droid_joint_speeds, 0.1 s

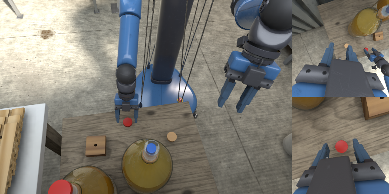R joints 1 -3 67 2 -39 -4, 466 -219 58, 43 1 -90, 2 -100 0, 68. L joints -18 16 111 0 -101 0, 564 64 417, 42 -12 -90, -29 -96 0, 37. Torso joints 831. Base. Camera 788 -164 818, -50 3 -87, -2 100 5

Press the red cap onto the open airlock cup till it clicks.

[0.00, 0.19, -0.59, 0.05, 0.40, -0.09, 0.28, 0.00, 0.00, 0.01, 0.00, 0.00, 0.00, 0.61, 0.000, 0.000, 0.000, 0.00]
